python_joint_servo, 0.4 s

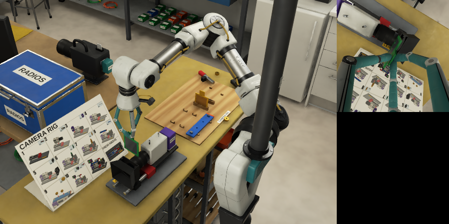R joints 124 23 -99 114 118 -82 0, 459 25 281, 2 0 -100, 5 100 0, 1, tips 0 -9 199, 5 4 199, -5 4 199. Torso joints 402. Base. Camera -286 839 1300, 44 -63 -64, -82 -58 1
arm.servo_j([2.156, 0.399, -1.729, 1.994, 2.061, -1.432, 0.002])
arm.gripper.move(0.001)
arm.move_thumb(0.000, -0.009, 0.199)
arm.move_index(0.005, 0.004, 0.199)
arm.move_middle(-0.005, 0.004, 0.199)
torso.move(0.402)
base.move(0.000, 0.000, 0.000)

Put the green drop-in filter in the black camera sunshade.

arm.servo_j([2.107, 0.344, -1.745, 1.960, 2.050, -1.422, 0.014])
arm.gripper.move(0.000)
arm.move_thumb(-0.001, -0.001, 0.196)
arm.move_index(-0.004, -0.002, 0.195)
arm.move_middle(0.003, -0.002, 0.196)
